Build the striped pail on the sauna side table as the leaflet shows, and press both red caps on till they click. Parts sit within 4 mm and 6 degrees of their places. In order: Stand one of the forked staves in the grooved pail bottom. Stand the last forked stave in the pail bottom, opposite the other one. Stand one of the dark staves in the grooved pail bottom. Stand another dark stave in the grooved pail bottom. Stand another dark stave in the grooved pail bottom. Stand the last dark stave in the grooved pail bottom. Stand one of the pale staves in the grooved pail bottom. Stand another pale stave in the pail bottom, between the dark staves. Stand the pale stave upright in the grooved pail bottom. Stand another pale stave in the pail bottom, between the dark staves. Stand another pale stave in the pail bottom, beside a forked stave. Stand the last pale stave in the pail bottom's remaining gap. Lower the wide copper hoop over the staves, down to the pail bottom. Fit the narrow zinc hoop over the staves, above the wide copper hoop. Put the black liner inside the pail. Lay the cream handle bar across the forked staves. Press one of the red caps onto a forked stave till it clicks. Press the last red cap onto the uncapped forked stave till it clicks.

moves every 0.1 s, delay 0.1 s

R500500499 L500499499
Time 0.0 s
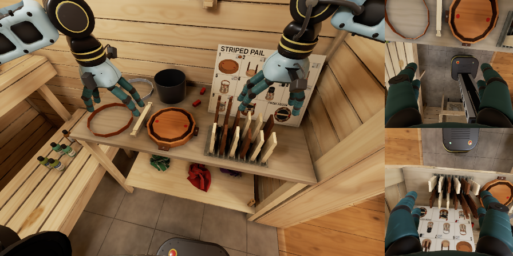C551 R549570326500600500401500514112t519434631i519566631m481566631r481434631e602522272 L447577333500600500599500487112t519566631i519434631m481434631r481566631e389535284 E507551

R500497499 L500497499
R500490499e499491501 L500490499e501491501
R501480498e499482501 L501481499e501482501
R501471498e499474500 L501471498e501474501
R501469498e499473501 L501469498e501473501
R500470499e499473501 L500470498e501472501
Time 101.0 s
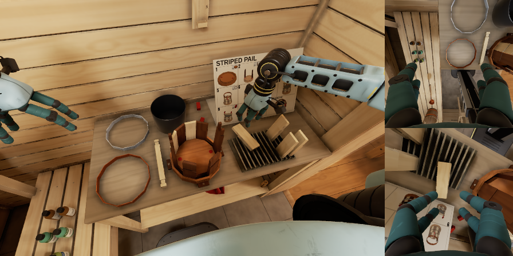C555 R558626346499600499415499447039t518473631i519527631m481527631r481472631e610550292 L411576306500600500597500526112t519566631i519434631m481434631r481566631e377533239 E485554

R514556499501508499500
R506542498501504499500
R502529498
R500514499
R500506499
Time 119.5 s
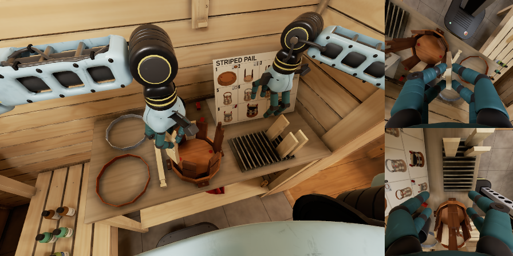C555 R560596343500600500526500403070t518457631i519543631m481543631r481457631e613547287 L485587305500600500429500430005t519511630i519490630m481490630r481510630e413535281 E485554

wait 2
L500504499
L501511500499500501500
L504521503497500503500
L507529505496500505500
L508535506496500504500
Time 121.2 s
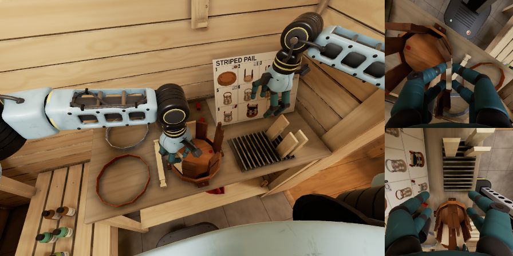C555 R560596343500600500526500403070t518457631i519543631m481543631r481457631e613547287 L488618308498600499429498430005t519511630i519490630m481490630r481510630e418550285 E485554

L499515498
L499509499
hold
hold
hold
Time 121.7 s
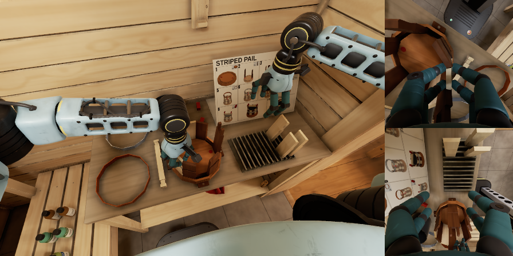C555 R560596343500600500526500403070t518457631i519543631m481543631r481457631e613547287 L488623308499600499429498430005t519511630i519490630m481490630r481510630e418552285 E485554

Rt500507500i500494500m500494500r500506500 Lt500492496i500515492m500516492r500484492
Rt500513500i500488500m500488500r500512500 L499501499t500497499i500505498m500505498r500495498
Rt500512500i500488500m500488500r500512500 Lt500501500i500499500m500499500r500501500
Rt500512500i500488500m500488500r500512500 L500499498t500503500i500497500m500497500r500503500
R502501499500496500500t500512500i500488500m500488500r500512500 L500493498t500504500i500496500m500496500r500504500
R506504500500490500500t500511500i500488500m500488500r500512500 L500484498
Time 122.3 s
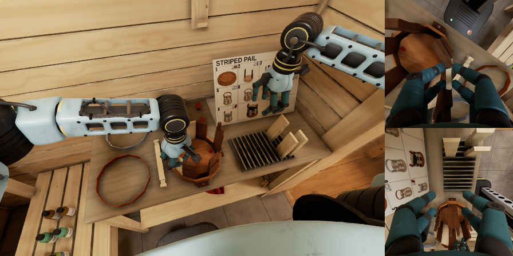C555 R560596343500600500526500403042t518472631i519530631m481530631r481470631e613547287 L488623308499600499429498430010t519513630i519487630m481487630r481513630e418552285 E485554

R513508501500479500500t500502499i500495499m500495499r500505499e500501498 L499467499i500497500m500497500r500503500e497482499
R519512502500468500500t500505499i500491498m500491498r500509498e505501492 L499451499t500502501i500497501m500497501r500503501e497475498
R526517504500457500500t500501500i500498500m500498500r500502500 L498436499500501500500t500503501i500497501m500497501r500503501e496469497
R530520505501449500500t500505500i500494499m500494499r500507499 L496428499500505500500e495468495
R533522505501445500500t500500501i500500501m500500501r500500501 L485429500500518500500i500498500r500502500e488470491
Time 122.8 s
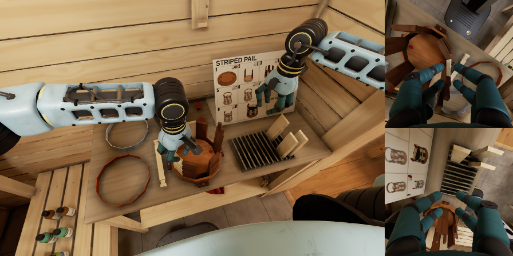C555 R567601345499600499562500421022t518481630i519519630m481519630r481481630e615547284 L488606308499600499428499430018t519517630i519483631m481483631r481517631e416542284 E485554

R533522504501443500500t500502499i500496499m500496499r500504499 L473438501499533500500m500499500
R532521504501444500500t500499501i500501501m500501501r500498501 L461460502499546500500r500501500
R530521504501447499500 L455482503499554500500
R527521504501451499500t500499501 L452499503499558500500
R525521504501457499500 L451507504500560500500e468510480
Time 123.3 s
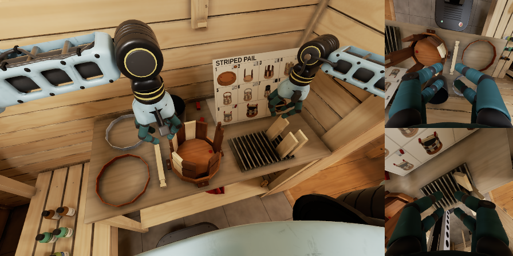C555 R582612347500600500600500497021t518481631i519518631m481518631r481482631e617549279 L474587309500600500401500486021t519518631i519481631m481482631r481519631e404538277 E485554

R518520503501469500500 L451510504500560500500t500501500
R511517500500482500500 L452511503500559501500
R504511499 L454510502500556501500
L456510502500552501500
L460509502500548501500
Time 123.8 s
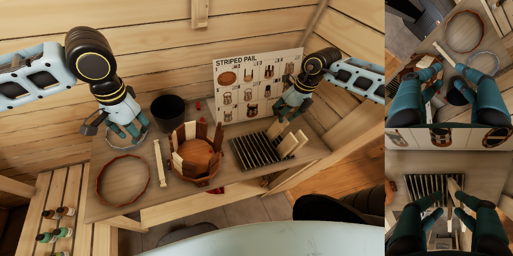C555 R587618348500600499597500525021t518481631i519518631m481518631r481481631e617550279 L454591312500600500424500565022t519519631i519481631m481482631r481519631e392543267 E485554

L464510502500543501500
L475510501500532501500
L485511500500519500500e494504493
L493508499500509500500e498499497
L497505499e499500499
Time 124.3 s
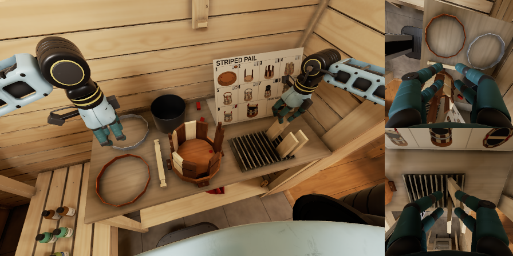C555 R588619348500600500597500525021t518481631i519518631m481518631r481481631e618550279 L444596313500600500457500590022t519519631i519481631m481482631r481519631e387546262 E485554

Le501501501
hold
hold
hold
R504501500
R509503501
